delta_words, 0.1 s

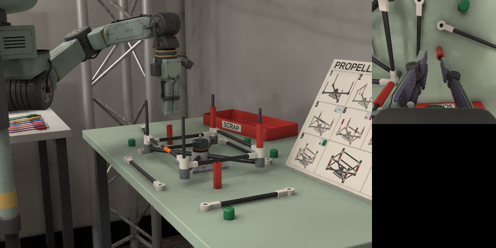R -60 274 1524, 1 100 0, -49 0 87, 24. Base. Camera 389, -1 21 98, 100 3 0

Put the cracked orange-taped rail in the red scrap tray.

R up 23 near 46 ccw 15 B500500500
